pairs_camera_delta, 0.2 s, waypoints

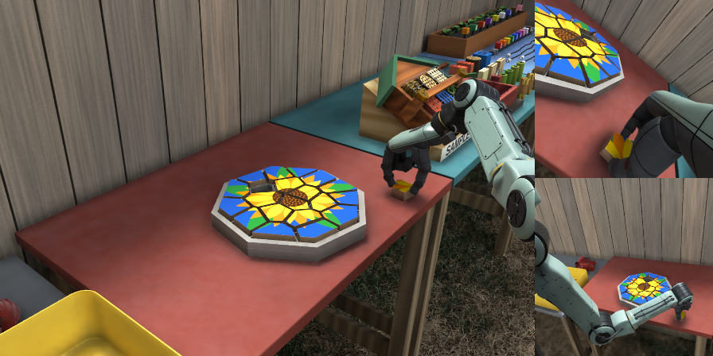R 319 14 1198, 1 88 47, -78 -29 56, 22, tips 20 26 149, 20 83 150, 8 53 83, -14 49 74. Base. Camera 606, 0 -88 -47

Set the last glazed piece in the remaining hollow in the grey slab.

position x=+0 y=-2 z=-1 grip=-14 thumb thumb_x=+1 thumb_y=+19 thumb_z=-4 index index_x=+2 index_y=-18 index_z=-4 middle middle_x=+0 middle_y=+0 middle_z=-3 ring ring_x=+0 ring_y=+0 ring_z=-2 | base forward=+0 left=+0 turn_left=+0.0
